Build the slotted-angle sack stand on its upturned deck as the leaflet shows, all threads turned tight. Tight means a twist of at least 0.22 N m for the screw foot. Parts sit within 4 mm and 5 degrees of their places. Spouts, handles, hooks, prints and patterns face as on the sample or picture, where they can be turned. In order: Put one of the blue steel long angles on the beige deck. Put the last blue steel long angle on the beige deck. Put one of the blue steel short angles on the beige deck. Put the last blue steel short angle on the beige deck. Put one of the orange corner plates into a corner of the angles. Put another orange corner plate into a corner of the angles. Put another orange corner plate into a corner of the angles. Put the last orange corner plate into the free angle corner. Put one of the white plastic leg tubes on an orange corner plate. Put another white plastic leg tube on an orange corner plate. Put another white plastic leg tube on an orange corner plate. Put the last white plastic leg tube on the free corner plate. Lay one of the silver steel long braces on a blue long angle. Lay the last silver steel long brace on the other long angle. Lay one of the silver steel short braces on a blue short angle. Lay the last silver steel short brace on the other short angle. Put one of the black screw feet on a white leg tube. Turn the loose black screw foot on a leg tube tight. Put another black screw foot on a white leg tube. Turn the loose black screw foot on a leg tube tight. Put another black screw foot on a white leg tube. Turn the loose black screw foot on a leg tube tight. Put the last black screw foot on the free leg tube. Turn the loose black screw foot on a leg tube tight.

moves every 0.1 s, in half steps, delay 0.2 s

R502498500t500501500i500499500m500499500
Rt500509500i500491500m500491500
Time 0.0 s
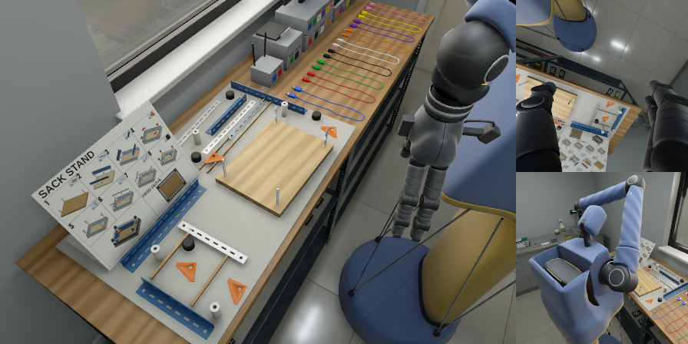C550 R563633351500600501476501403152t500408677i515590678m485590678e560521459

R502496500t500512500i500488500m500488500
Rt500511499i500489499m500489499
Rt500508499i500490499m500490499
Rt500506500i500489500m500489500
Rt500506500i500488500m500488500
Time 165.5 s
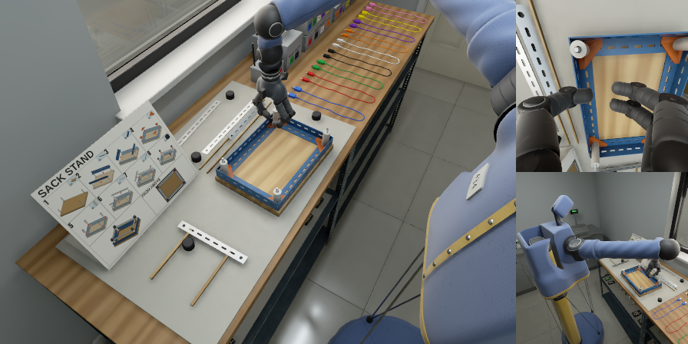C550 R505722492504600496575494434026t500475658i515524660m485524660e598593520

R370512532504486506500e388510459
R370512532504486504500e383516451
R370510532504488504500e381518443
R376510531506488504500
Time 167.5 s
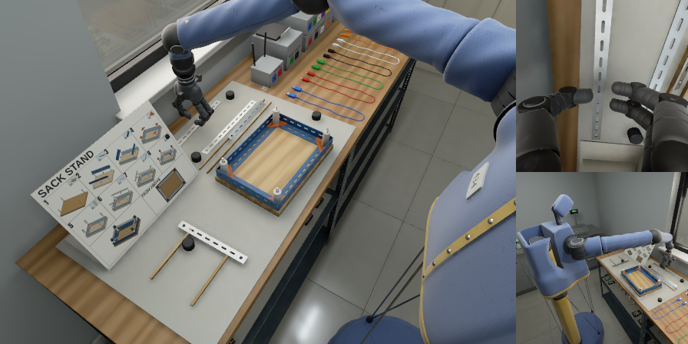C550 R434738512500600500588500452026t500475658i515524660m485523660e535607489

R502528498
R502510498
hold
R502500496
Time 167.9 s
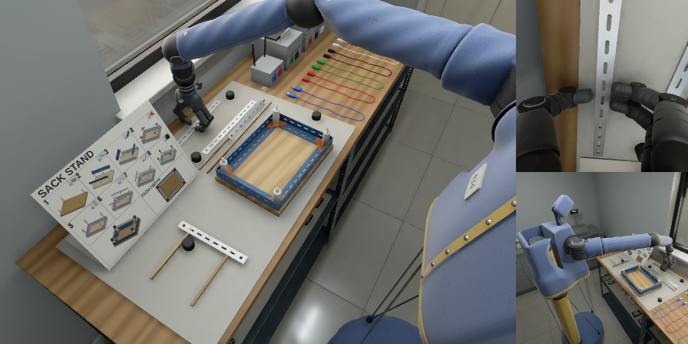C550 R433747513500600500588500452026t500475658i515524660m485523660e532615486

hold
hold
Rt500504500i500495500m500495500
hold
Ri500495500
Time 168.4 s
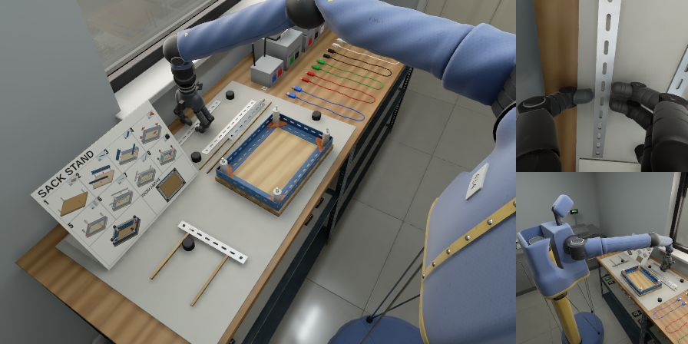C550 R434747513500600500588500452026t500475658i515524660m485523660e532616486

R502498498t500503500i500501500m500501500
Rt500503500i500501500m500501500
Rt500504500
Rt500504500
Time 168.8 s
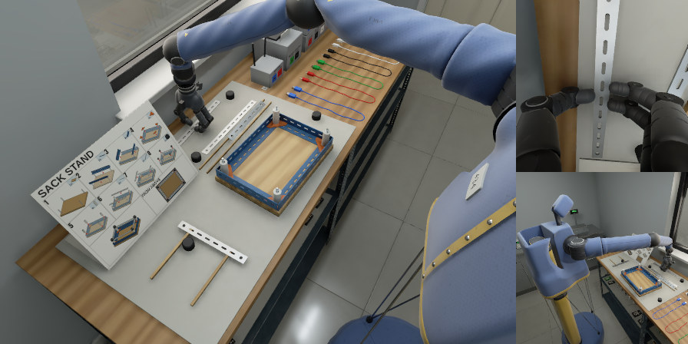C550 R434747513500600500588500452019t500479659i515520660m485520660e532616486

Rt500502498i500498499m500498499
Rt500509494i500491496m500491496
Rt500515490i500485493m500486493
Rt500518489i500484493m500484493
Ri500484492
Rm500484492
Rt500519488
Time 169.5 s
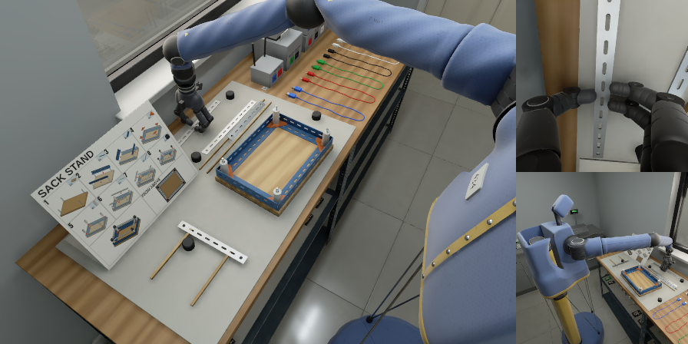C550 R433747513500600500588500452017t500480659i515520660m485520660e532616486

hold
R506490494
R511478491
R525462481500502500500
R550448469
R575438454500504500500
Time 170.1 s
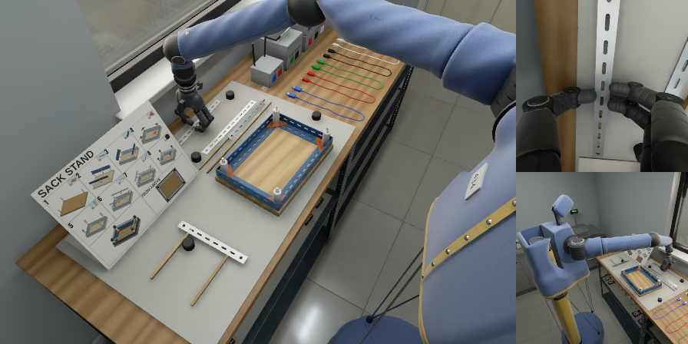C550 R434746512500600500588500452017t500480659i515520660m485520660e533614487

R594438441498506498500
R602440434498508498500
R606442432498508498500e587464549
R606444432498506498500
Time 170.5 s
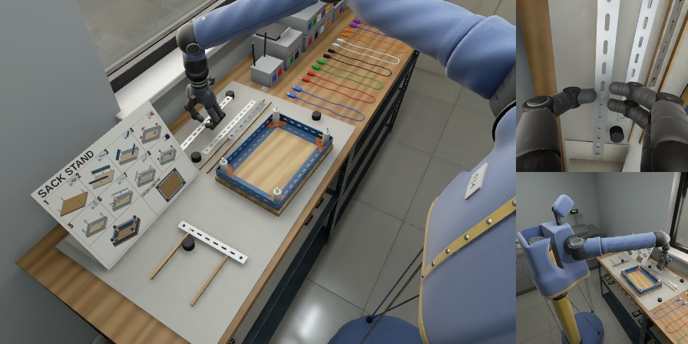C550 R449734504500600501586501450017t500480659i515520660m485520660e550604500

R606442432498506498500
R598446436498506498500
R587452445496506498500e559484521
R569464456496504496500
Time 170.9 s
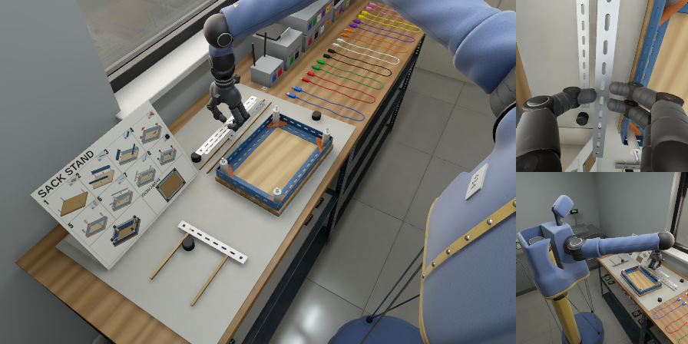C550 R472723489499600501584502445017t500480659i515520660m485520660e571596511

R550476467498504496500
R531494476
R515510487
R506512494
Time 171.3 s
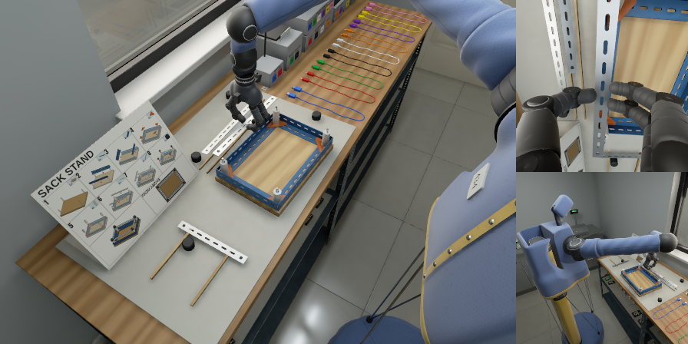C550 R488715480500600501582501442017t500480659i515520660m485520660e583593516

hold
hold
R502496496
hold
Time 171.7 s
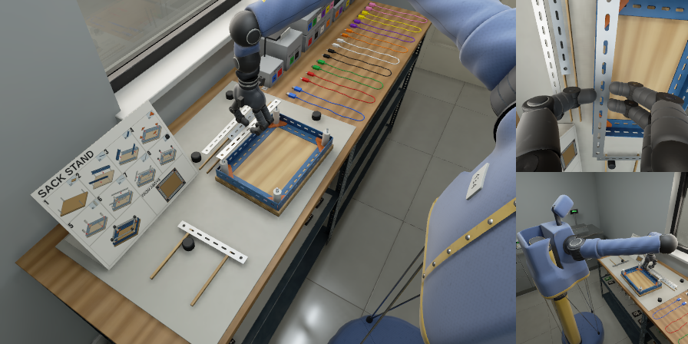C550 R490717479501600500581500442017t500480659i515520660m485520660e584594516

hold
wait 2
R500498496
R500502494
R500504494
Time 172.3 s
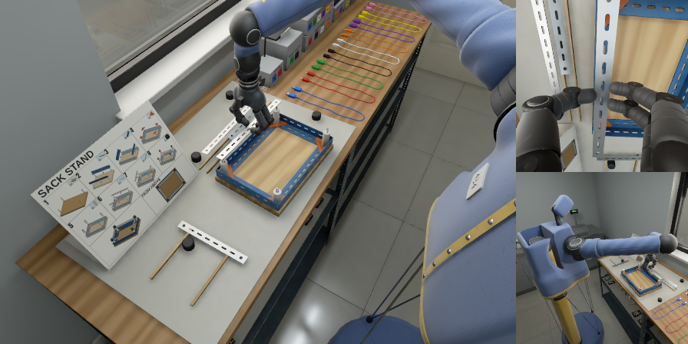C550 R490717479501600500581499442017t500480659i515520660m485520660e584594516

R500504496
R500504498
R502504498
R502504496
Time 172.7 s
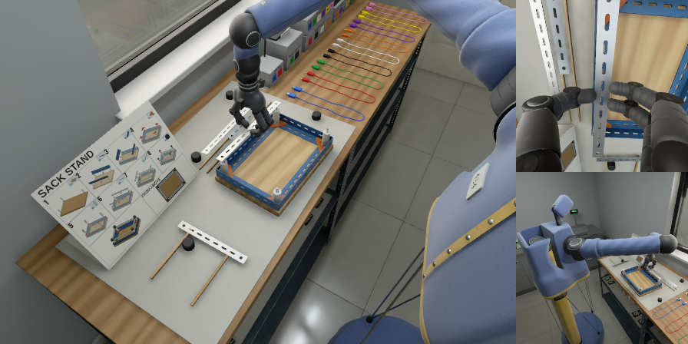C550 R489719478501600500581499442017t500480659i515520660m485520660e583595516

R502506496
R500506496
R502506498
R502504498
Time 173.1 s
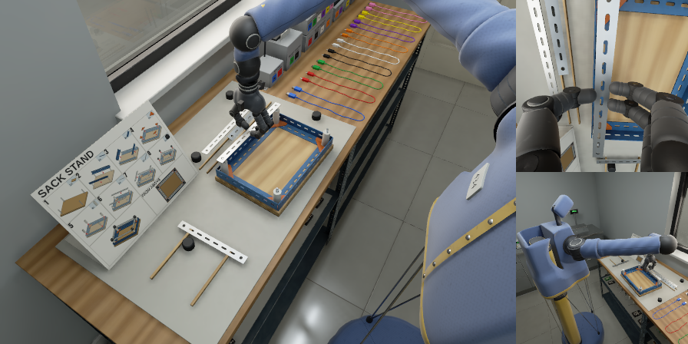C550 R489721478501600500581499442017t500480659i515520660m485520660e582596516

hold
Rt500519486i500485493m500485493
hold
hold
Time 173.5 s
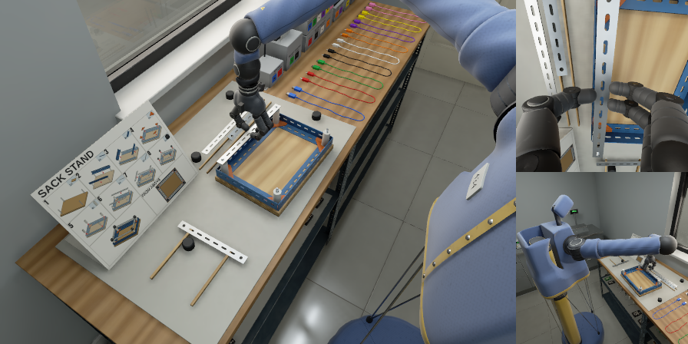C550 R489723478501600500581499442017t500480659i515520660m485520660e582597516

R502500496
R502504498
R500506498
R500504498
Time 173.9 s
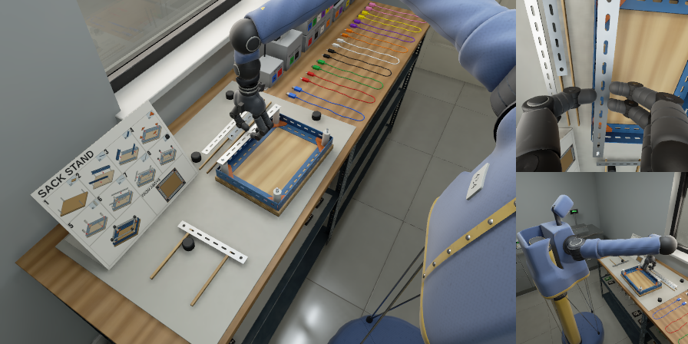C550 R490723478501600500581499442017t500480659i515520660m485520660e582597516

hold
hold
hold
R500498496t500510494i500492496m500492496
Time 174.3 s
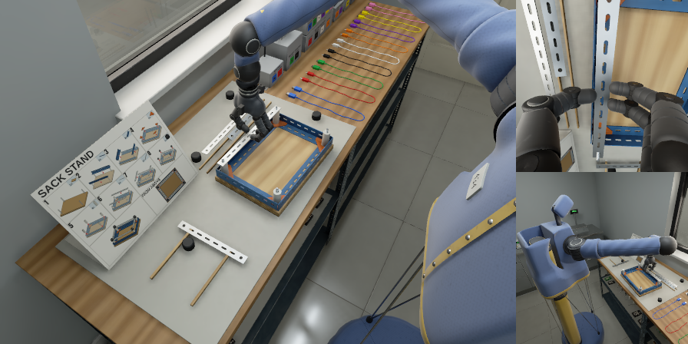C550 R489725478501600500581499442017t500480659i515520660m485520660e582598516

Rt500499500i500499500m500499500
Rt500498500i500501500m500501500
Rt500497500i500503500m500503500
Rt500496500i500505500m500505500
R502496498t500496500i500503500m500503500
R502496498
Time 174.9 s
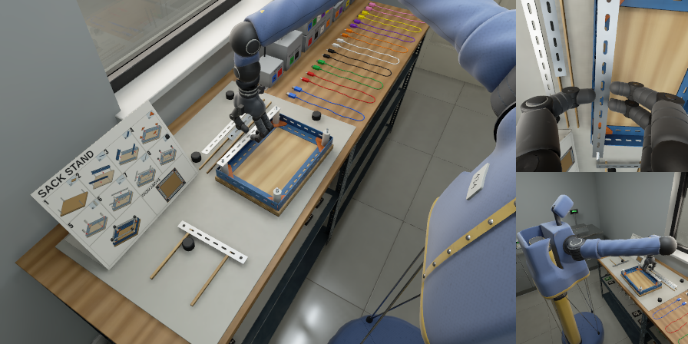C550 R489725478501600500581499442020t500479659i515521660m485521660e582598516

hold
R502490498t500493500i500507500m500507500
R502480498t500487503i500515506m500515506e504488500
R498462500t500484512i500518516m500518516
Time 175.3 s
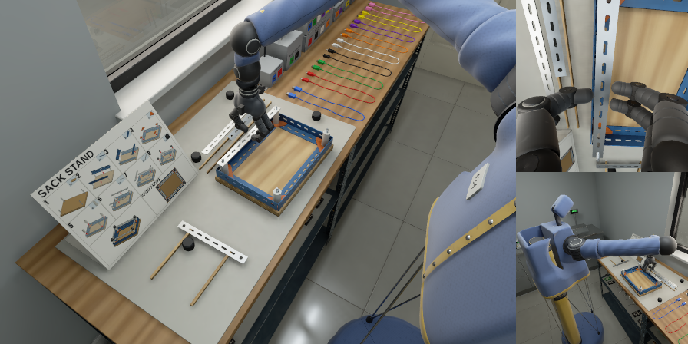C550 R489725478501600500581499442027t500475659i515524661m485524660e582598516

R496444504500500502500t500483517i500512514m500512514
R487444515502500502500m500505508
R478464533504498504500i500504504m500504504
R463488552504496506500
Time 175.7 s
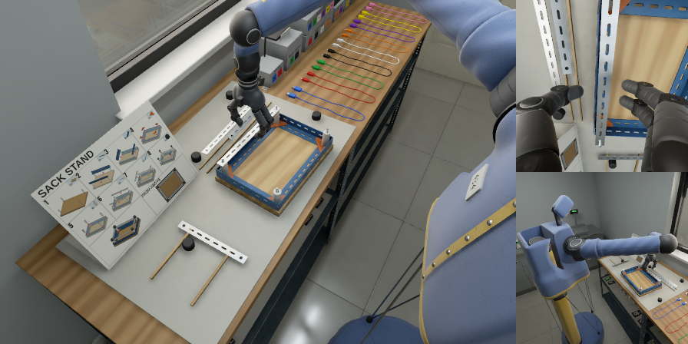C550 R489716480499600500581501442066t500455674i515543675m485543675e584594516

R452510571506496508500e488508497
R443526581508496508500e478514495
R439532587507496510500e478518495
R443532585507496510500
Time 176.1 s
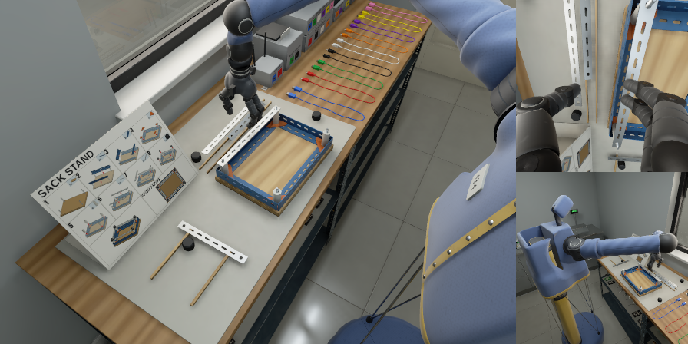C550 R479715493495600503583506444072t500452677i515546678m485546678e583593516

R449526577507496510500
R458524562507498510500
R471524544508498508500
R482522527
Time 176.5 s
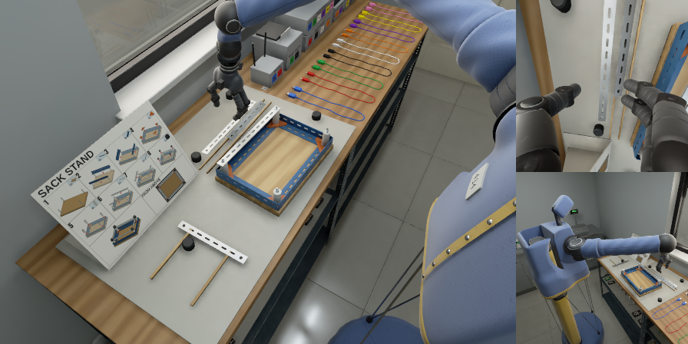C550 R467723511489599507584513447072t500452677i515546678m485546678e578597514

R491520510
R498514500
hold
hold
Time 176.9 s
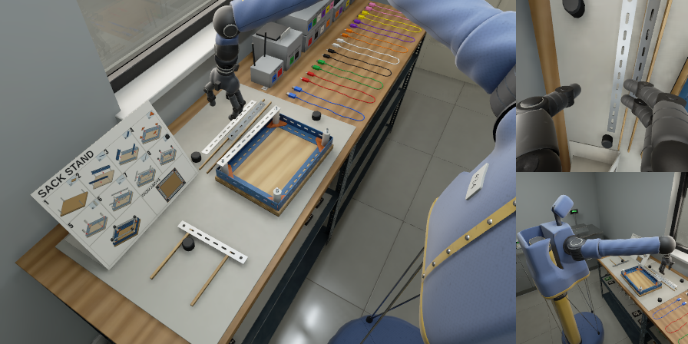C550 R463728516486599509584516448072t500452677i515546678m485546678e575600513

hold
R502496498
R502498498
R502508498
R500518496
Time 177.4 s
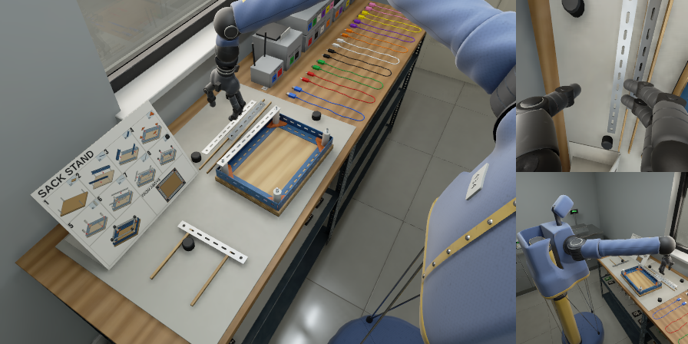C550 R463728516486599509584517448072t500452677i515546678m485546678e576601514

R500530496
R502540496e486520495
R502534498
R502518498
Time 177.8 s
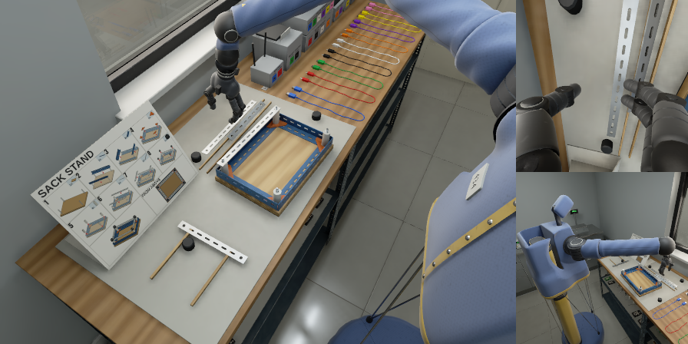C550 R463733516486599509584517448072t500452677i515546678m485546678e575603513

R502504498
hold
hold
hold
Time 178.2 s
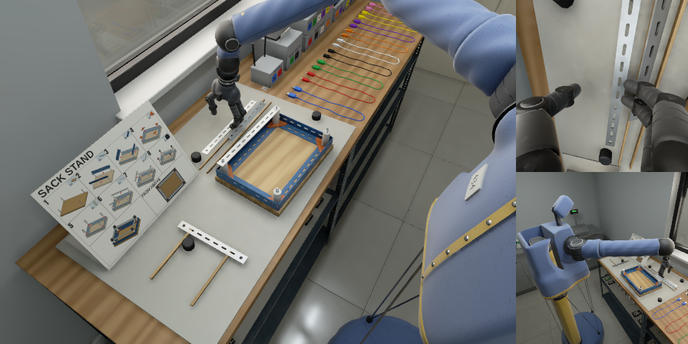C550 R463739516486599509584517448072t500452677i515546678m485546678e573605513

R502498498
R502502498
R502506498
R500506496
R500506496
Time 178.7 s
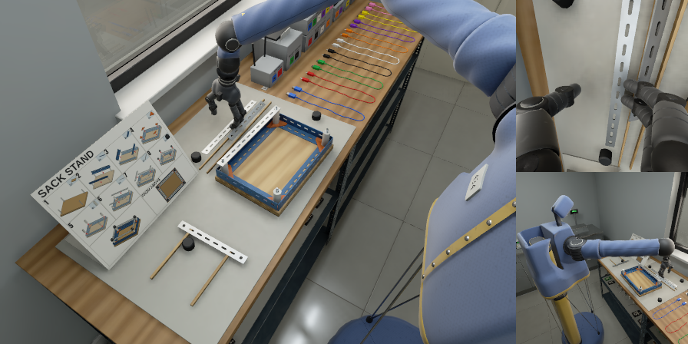C550 R463739517486599509584517448072t500452677i515546678m485546678e573605513

R500506498
R502496498
Ri500501500m500501500
R500496498
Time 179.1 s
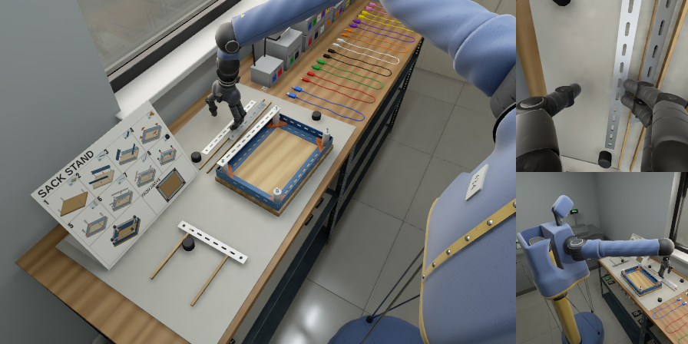C550 R463740516486599509584516448072t500452677i515546678m485546678e572606512

hold
hold
hold
R498496500
R494498502
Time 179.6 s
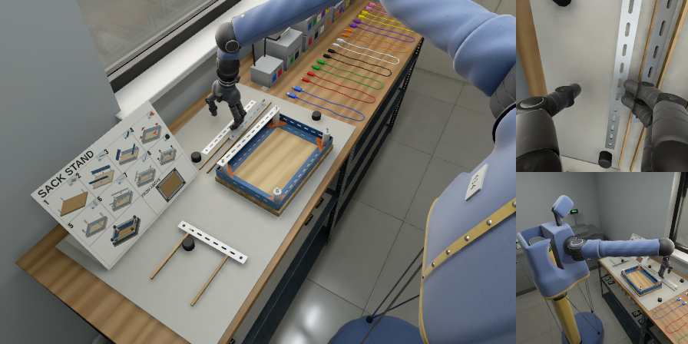C550 R463740517486599509584516448073t500452677i515547678m485547678e573606513

R488498505
R481498509i500499500m500499500
R479498511
R479498511
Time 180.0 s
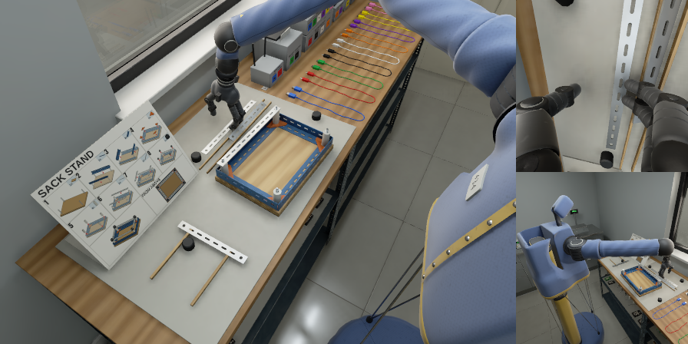C550 R462740517486599509584516448073t500452677i515548678m485548678e571606512

R479498513m500498501
R479498511
R481498509
R486498507
